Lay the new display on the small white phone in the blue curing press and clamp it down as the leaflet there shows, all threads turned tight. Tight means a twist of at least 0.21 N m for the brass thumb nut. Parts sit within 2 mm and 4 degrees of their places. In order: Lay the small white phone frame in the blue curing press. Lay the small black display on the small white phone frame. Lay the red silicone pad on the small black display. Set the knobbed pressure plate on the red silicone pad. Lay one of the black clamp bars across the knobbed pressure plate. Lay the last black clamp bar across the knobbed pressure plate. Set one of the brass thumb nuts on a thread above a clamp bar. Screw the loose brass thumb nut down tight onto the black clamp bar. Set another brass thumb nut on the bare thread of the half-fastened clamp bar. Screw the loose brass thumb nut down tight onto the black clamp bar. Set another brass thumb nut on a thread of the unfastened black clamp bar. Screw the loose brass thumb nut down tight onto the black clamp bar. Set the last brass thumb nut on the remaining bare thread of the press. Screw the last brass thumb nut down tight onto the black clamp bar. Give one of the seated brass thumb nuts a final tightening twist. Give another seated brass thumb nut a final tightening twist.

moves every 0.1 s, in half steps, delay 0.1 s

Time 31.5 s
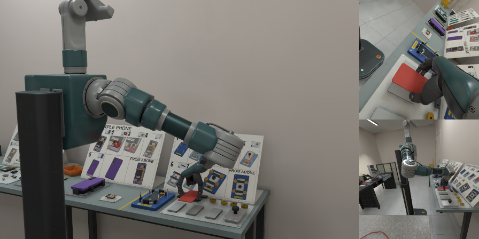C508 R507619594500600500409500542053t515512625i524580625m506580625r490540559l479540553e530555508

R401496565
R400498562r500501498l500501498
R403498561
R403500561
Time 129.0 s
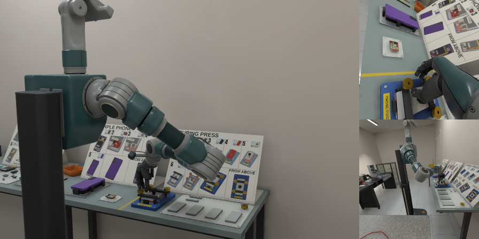C508 R461622618500600500451500587031t514523624i524569626m506569626r490540566l479539559e520572530

R442498465
R450498465t509503501
R471498466t513509500
R503500463t506508500
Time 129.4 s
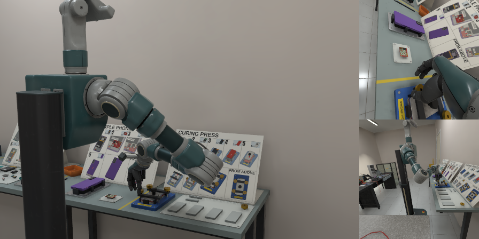C508 R453622612500600501451500587033t515523625i524570626m506570626r490540566l479539559e518575528

R522502463t501502500
R529500476t498500500
R520500492
Rt499499500
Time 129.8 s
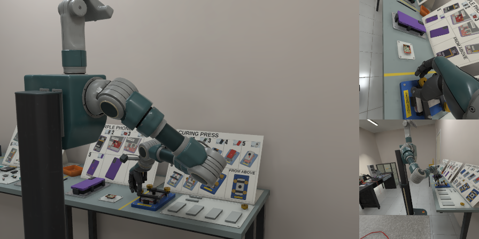C508 R457622607500600501451499587033t515525625i524570626m507575626r490540566l479539559e521572521

Rm499494499
Rm499493498
hold
R510500501m498492498
R533502515m498491498
